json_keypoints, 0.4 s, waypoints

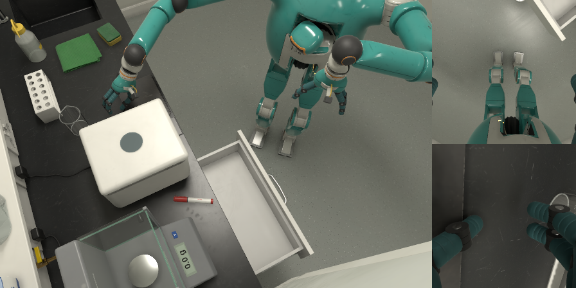R 566 -629 341, 51 -29 -81, 69 -43 59, 42, tips 0 -29 145, 12 30 147, -12 30 147. L 434 64 537, 0 0 -100, 0 -100 0, 126, tips 0 75 145, 12 -74 147, -12 -74 147. Camera 1061 -70 1398, -41 -13 -90, -32 95 1
{"right": {"points": [504.9, -594.1, 438.1, 544.5, -615.9, 322.7, 587.3, -642.4, 359.0], "thumb": [0.0, -29.2, 144.9], "index": [11.5, 30.0, 146.6], "middle": [-11.5, 30.0, 146.6]}, "left": {"points": [434.2, 64.1, 656.6, 434.3, -9.2, 536.8, 434.2, 136.9, 536.5], "thumb": [0.0, 75.1, 145.4], "index": [11.5, -74.1, 146.5], "middle": [-11.5, -74.1, 146.5]}}

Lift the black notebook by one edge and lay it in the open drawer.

{"right": {"points": [472.0, -561.3, 439.0, 510.0, -581.9, 322.4, 555.3, -610.0, 360.5], "thumb": [0.0, -32.7, 145.8], "index": [11.5, 30.3, 146.7], "middle": [-11.5, 30.3, 146.7]}, "left": {"points": [434.8, 64.0, 656.3, 434.8, -9.3, 536.4, 434.7, 136.8, 536.2]}}
